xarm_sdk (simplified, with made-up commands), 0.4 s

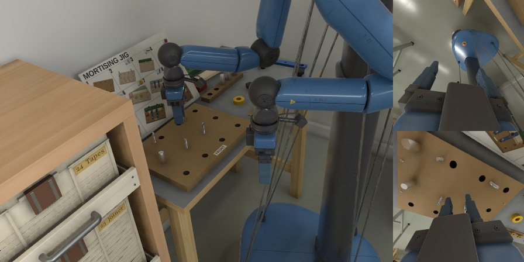R 421 -43 907, 1 1 -100, 9 -100 -1, 34. L 139 216 925, 0 0 -100, 0 -100 0, 94. Base. Camera 137 976 1596, 18 -79 -58, -98 -15 -11
right.set_servo_cartesian([420.6, -42.9, 906.7, -179.7, -0.3, 4.9])
right.set_gripper_position(304)
left.set_servo_cartesian([139.2, 215.9, 924.7, 180.0, 0.0, 0.0])
left.set_gripper_position(850)
base.move(0.0, 0.0, 0.0)

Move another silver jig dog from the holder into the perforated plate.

right.set_servo_cartesian([388.0, -157.4, 904.2, -180.1, -0.1, 7.8])
left.set_servo_cartesian([139.4, 216.3, 924.9, 180.0, 0.0, 0.0])
base.move(0.2, -0.1, 0.0)
